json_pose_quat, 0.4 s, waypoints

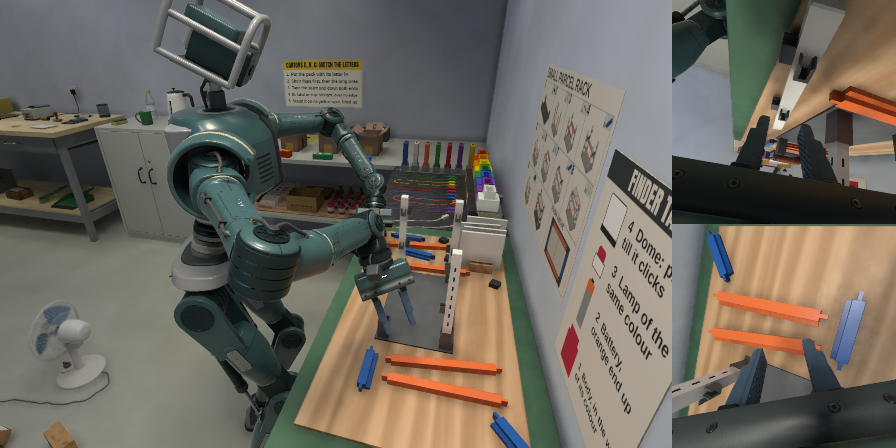R 402 -360 117, 29 -39 -87, -96 -10 -28, 41. L 413 24 70, -14 -69 -71, 98 -20 0, 33. Base. Camera 242 -948 645, 6 89 -45, 100 -8 -3
{"right": {"position": [0.402, -0.360, 0.117], "rotation": [0.041, 0.698, -0.670, 0.249], "gripper": 0.041}, "left": {"position": [0.413, 0.024, 0.070], "rotation": [0.242, 0.714, 0.586, -0.297], "gripper": 0.033}, "base": [0.000, 0.000, 0.000]}

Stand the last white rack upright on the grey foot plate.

{"right": {"position": [0.401, -0.397, 0.118], "rotation": [0.037, 0.531, -0.821, 0.207]}}
